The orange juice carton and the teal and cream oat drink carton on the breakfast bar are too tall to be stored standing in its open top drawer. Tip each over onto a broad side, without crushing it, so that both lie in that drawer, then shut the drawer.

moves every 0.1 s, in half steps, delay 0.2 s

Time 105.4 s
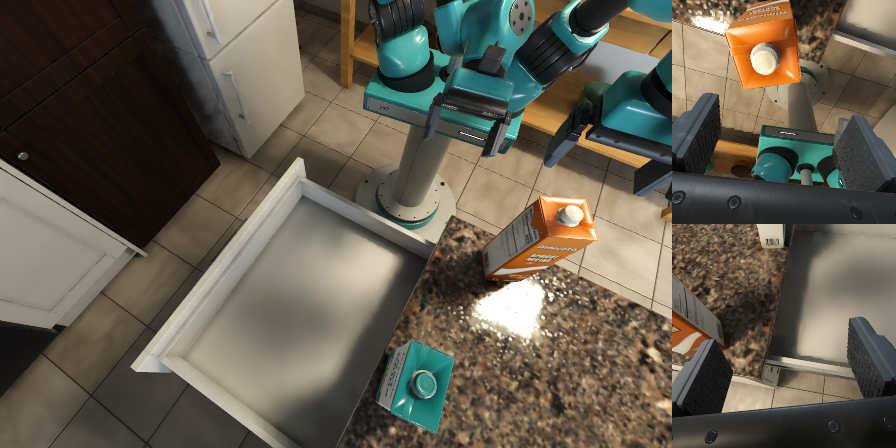C564 R551603335473551418404490526094 L579582309500600501409500542094

R595520474467484500500
R588526473469486498500
R573530475472488498500
R556532478477490498500
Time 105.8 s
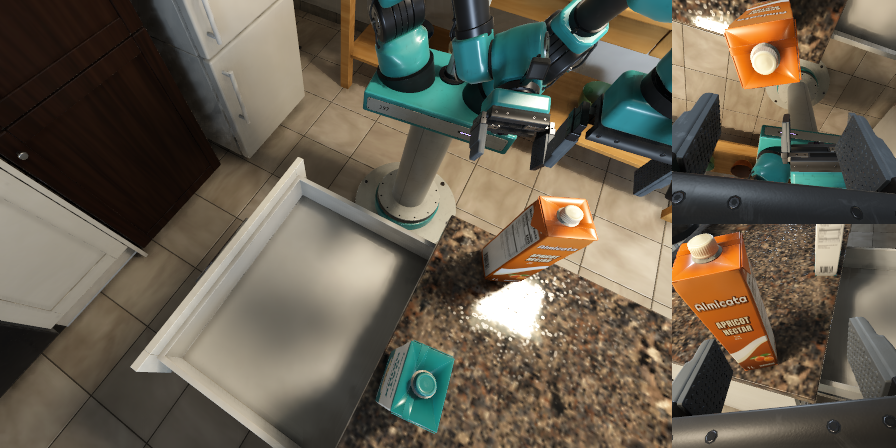C564 R573607330482529406402496517094 L579582309500600501409500542094

R538532483483492498500
R525532485490494499500
R511530488
R504518493
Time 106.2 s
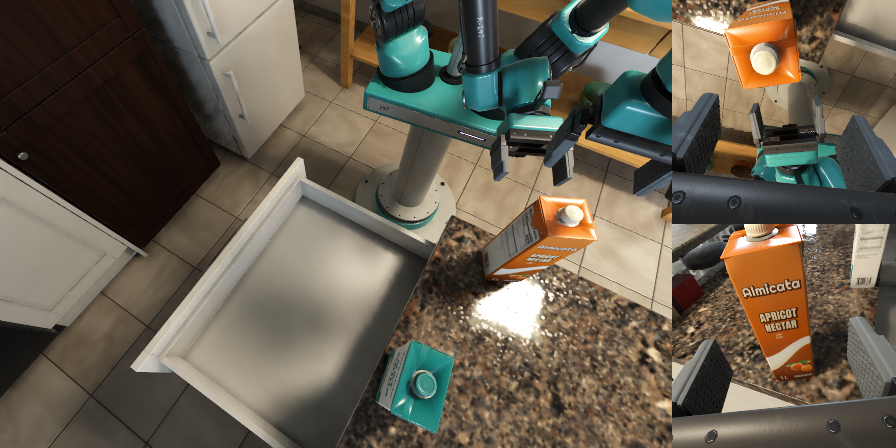C564 R584614326489514402401500511094 L579582309500600501409500542094

R500508497
hold
hold
R500500497
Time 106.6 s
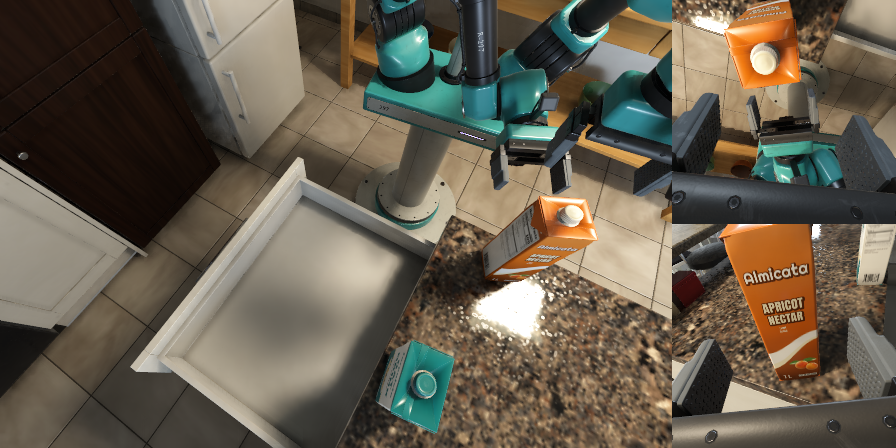C564 R585618325490514401401500511094 L579582309500600501409500542094

R498506482
R497514465
R496520455
R496522455
R494522459500498500500
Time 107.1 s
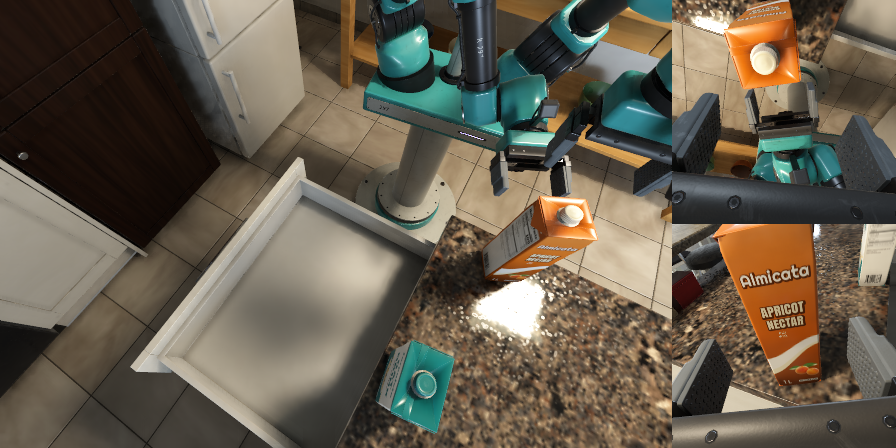C564 R584619321490514402401500511094 L579582309500600501409500542094

R496522466
R496520469
R499518469
R495518468
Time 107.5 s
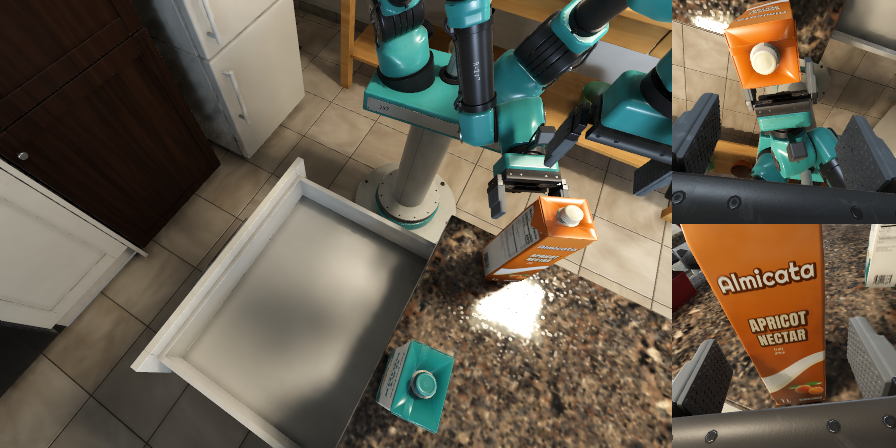C564 R583624312490514401400500510094 L579582309500600501409500542094

R496516466
R496514466
R496512466
R496508469
